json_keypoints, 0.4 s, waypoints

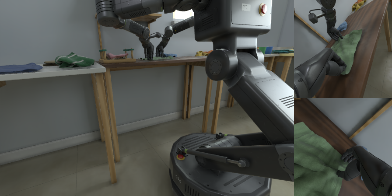R 694 -18 797, -1 0 -100, 100 9 -1, 41, tips 15 18 124, 21 74 126, 4 73 125, -13 76 122, -28 77 110. L 523 150 794, 15 -14 -98, -73 65 -21, 0, tips 10 -45 123, 17 -50 125, 3 -52 125, -12 -47 122, -28 -49 109. Base. Camera -452 625 848, 87 -38 -32, -41 -91 -3
{"right": {"points": [694.7, -18.4, 916.7, 663.7, -20.9, 796.9, 724.2, -15.3, 796.5], "thumb": [14.7, 17.7, 124.4], "index": [21.2, 74.0, 125.7], "middle": [4.2, 72.8, 125.2], "ring": [-12.9, 75.7, 122.2], "little": [-27.7, 77.3, 109.7]}, "left": {"points": [504.5, 167.2, 911.9, 515.6, 156.9, 792.4, 530.2, 143.8, 796.6], "thumb": [10.3, -44.9, 122.8], "index": [17.4, -49.5, 125.1], "middle": [3.1, -51.6, 125.4], "ring": [-12.2, -47.2, 121.8], "little": [-27.6, -49.0, 109.4]}, "base": [0.0, 0.0, 0.000]}

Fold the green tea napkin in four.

{"right": {"points": [694.9, -18.6, 919.7, 662.1, -21.3, 799.9, 726.3, -15.4, 799.6], "thumb": [14.7, 17.6, 124.3], "index": [20.8, 76.5, 125.0], "middle": [4.5, 76.8, 125.4], "ring": [-12.7, 76.2, 122.1], "little": [-27.5, 78.2, 109.6]}, "left": {"points": [504.5, 167.1, 915.6, 515.6, 156.8, 796.1, 530.2, 143.7, 800.3], "thumb": [17.3, -61.9, 116.1], "index": [19.2, -36.2, 119.7], "middle": [4.0, -45.8, 122.5], "ring": [-12.2, -47.1, 121.8], "little": [-27.0, -48.8, 109.3]}, "base": [0.1, 0.1, 0.000]}
